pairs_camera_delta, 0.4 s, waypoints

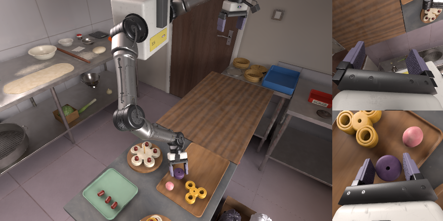R 67 321 1034, 11 99 -7, -98 10 -16, 65. L 288 -376 897, -4 78 62, -92 22 -33, 94. Base. Camera 1740, 3 -77 -64

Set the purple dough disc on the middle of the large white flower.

R: position x=+0 y=+0 z=+0 grip=-6 | L: position x=+0 y=+0 z=+0 | base forward=-1 left=+0 turn_left=+0.0
